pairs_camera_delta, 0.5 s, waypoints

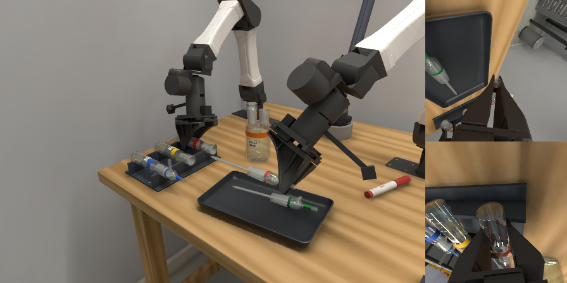R -77 11 961, 4 100 6, 66 -7 75, 28. L 137 87 599, -62 77 15, -55 -29 -78, 7. Camera 436, -6 -91 -42

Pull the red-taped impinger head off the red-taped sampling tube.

R: grip=-10 | L: position x=+31 y=+15 z=+11 rotation rx=+11.8 ry=-0.1 rz=-15.6 grip=-7
